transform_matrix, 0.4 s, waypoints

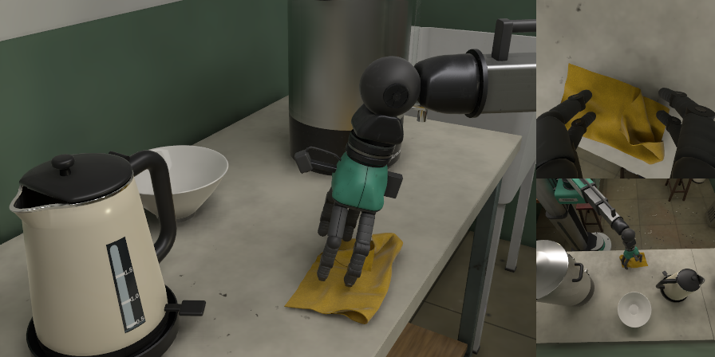R 501 -648 30, 12 -21 -97, -88 -48 -1, 93, tips 18 -55 147, 18 55 147, -18 55 146, -18 -54 147. Camera 1111 -345 479, -74 -51 -44, -55 83 -3
matrix: 0.461 -0.879 0.120 0.501 -0.855 -0.476 -0.206 -0.648 0.238 -0.007 -0.971 0.030; gripper: 0.093; thumb: 0.018 -0.055 0.147; index: 0.018 0.055 0.147; middle: -0.018 0.055 0.146; ring: -0.018 -0.054 0.147

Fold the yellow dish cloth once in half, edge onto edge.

matrix: 0.461 -0.879 0.119 0.501 -0.855 -0.476 -0.206 -0.648 0.238 -0.007 -0.971 0.019; gripper: 0.094; ring: -0.018 -0.055 0.147
